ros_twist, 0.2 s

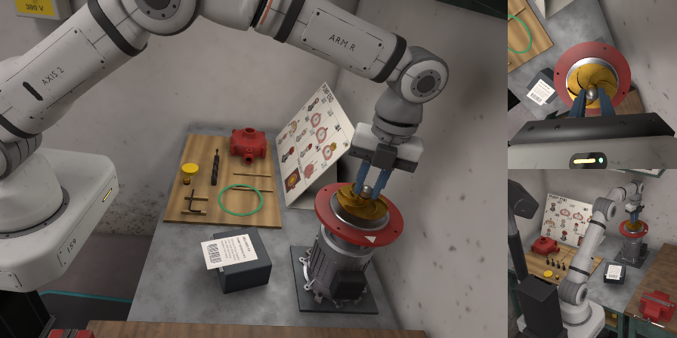R 731 45 286, 0 0 -100, 96 -29 0, 22. Base. Camera 507 -429 637, 1 82 -58, 99 7 11

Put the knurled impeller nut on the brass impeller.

twist: {linear: {x: -0.002, y: 0.000, z: 0.000}, angular: {x: 0.00, y: 0.00, z: -2.12}}
gripper: {position: 0.000}
cmd_vel: {linear: {x: 0.000, y: 0.000}, angular: {z: 0.00}}
